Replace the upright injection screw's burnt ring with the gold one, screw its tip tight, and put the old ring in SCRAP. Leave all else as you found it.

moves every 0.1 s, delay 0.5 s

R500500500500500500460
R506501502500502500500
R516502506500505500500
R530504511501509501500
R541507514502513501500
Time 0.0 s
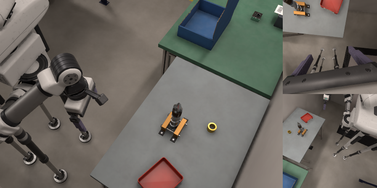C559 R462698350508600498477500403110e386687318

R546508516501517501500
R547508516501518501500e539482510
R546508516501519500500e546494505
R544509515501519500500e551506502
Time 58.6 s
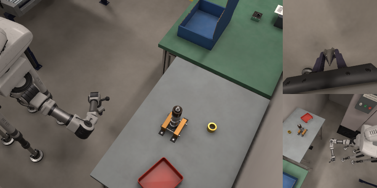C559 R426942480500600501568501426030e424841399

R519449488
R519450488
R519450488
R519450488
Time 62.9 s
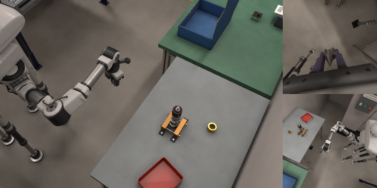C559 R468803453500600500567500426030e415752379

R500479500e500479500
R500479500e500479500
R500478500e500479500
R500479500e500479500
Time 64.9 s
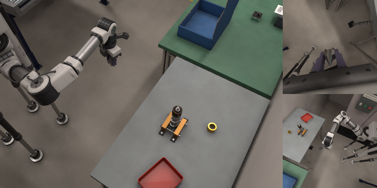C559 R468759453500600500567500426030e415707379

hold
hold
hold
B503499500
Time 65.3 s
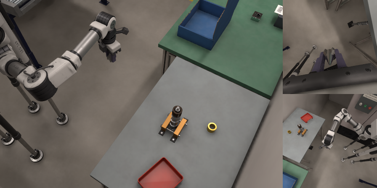C559 R468752453500600500567500426030e415700378

B511498500
B524495500
B537492500
B548490500
B555488499
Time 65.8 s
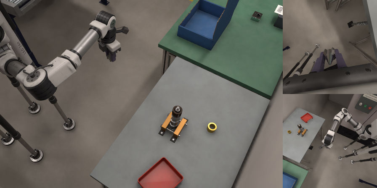C559 R468752452500600500567500426030e415699378

B560487499
B562487499
B561487500
B557488500
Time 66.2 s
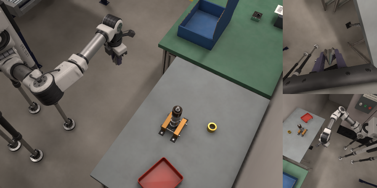C559 R477751445500600500567500426030e422699373

B551490500
B541492500
B529494500
B516496500
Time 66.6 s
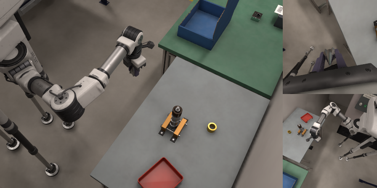C559 R498752429500600500567500426030e442699357

hold
hold
hold
hold
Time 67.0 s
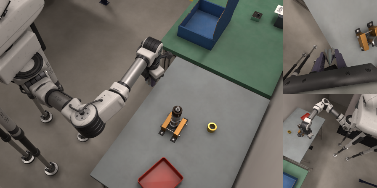C559 R515752416499600500567501426030e460699343

hold
hold
hold
R508505500500501500500
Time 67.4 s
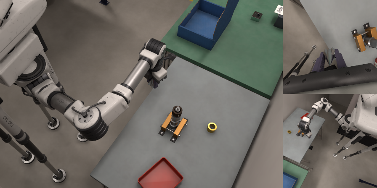C559 R516751415500600500567500426030e463699341

R517512500500502500500
R528520501500503500500
R536525500500505500500
R539529500500506500500
R539531501500506499500
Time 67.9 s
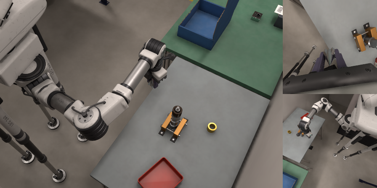C559 R516752415500600500567500426030e463699341

R536531501500505499500
R531529500500504499500
R522526500500504499500
R514522501
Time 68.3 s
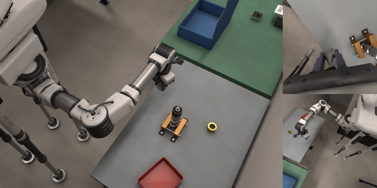C559 R527759415499600500564501423030e469704345

R507517500
R502514500
R500512500
R500510500
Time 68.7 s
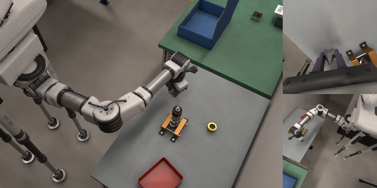C559 R542772415499600500557501418030e476711353

R500506500
hold
hold
hold
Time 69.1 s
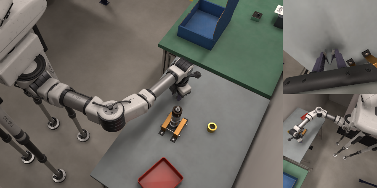C559 R546781415500600500556500417030e478716355

hold
R500500500
R500502500
hold
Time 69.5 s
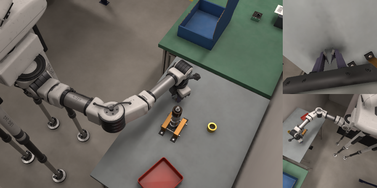C559 R546784415500600500556500417030e478717355

R500501500500501500500
hold
R499501500500500500500
hold
R500502500500500500528
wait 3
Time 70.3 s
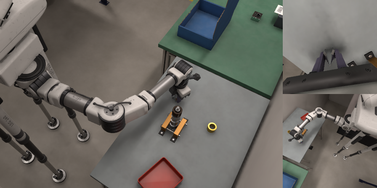C559 R546784415500600500555500417030e478717355

hold
hold
R500498500
R500489500
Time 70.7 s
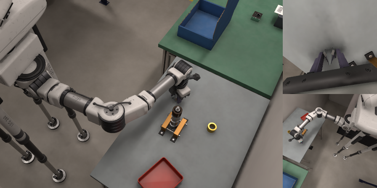C559 R546784415500600500555500417046e478717355

R499478500
R496466498500504498500
R492458495499508495500
R486455490499512493500
R481457485500514492500
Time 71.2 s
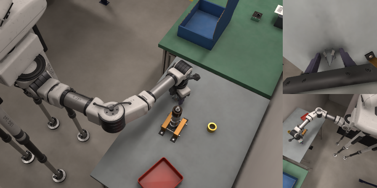C559 R546784415500600500555500417058e478717355

R479460481500516491500
R480462478501516490500
R484464476501516490500
R487467473502515491500e470486476
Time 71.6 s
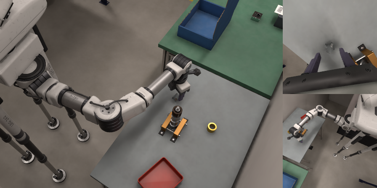C559 R545771414504600500550498414058e475710353

R492469469502515491500e474502475
R497471464503515490500e474505476
R505476460503515490500e475502480
R512484459503514491500e478501484
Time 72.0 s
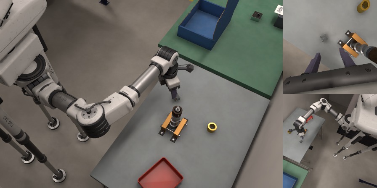C559 R536753407517598498529493405058e464698342

R518498466503511493500
R519511475503509494500
R515519486502506496500
R509522494501503497500
